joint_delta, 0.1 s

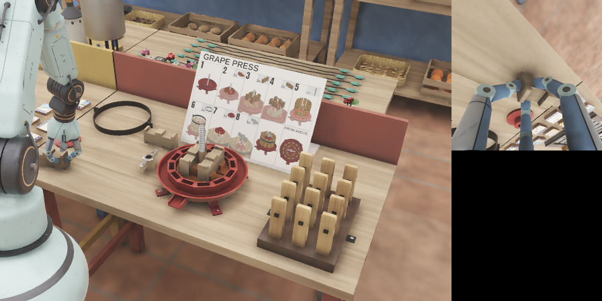R joints -24 33 121 33 18 -108, 351 225 43, -4 22 -97, -17 96 23, 25, tips 0 -18 145, 20 9 146, -19 9 146. Torso joints 291. Base. Camera -554 -740 946, 74 35 -58, 43 -90 2

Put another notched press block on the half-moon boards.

R503470505466522533485t500524485i463483473m536483474 B500500500
